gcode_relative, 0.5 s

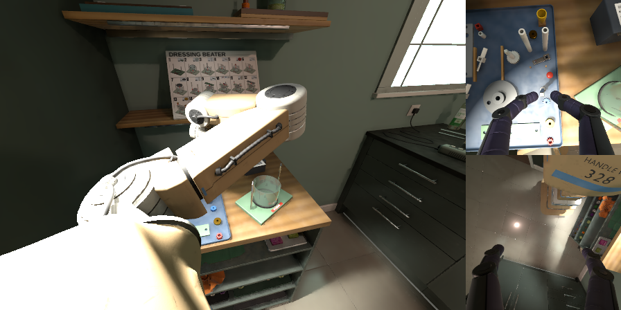R 255 -203 426, 0 0 -100, 0 100 0, 126, tips 0 -74 146, 0 74 147. L 237 589 155, 10 32 -94, 95 -30 0, 19, tips 0 20 146, 0 -16 146. Base. Head 61 31. Camera 62 80 569, 42 75 -52, 87 -49 0

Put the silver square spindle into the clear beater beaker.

T2 G91 G1 X-2.5 Y0.4 Z-19.4 A0.4 B-0.2 C-2.0 S22.0
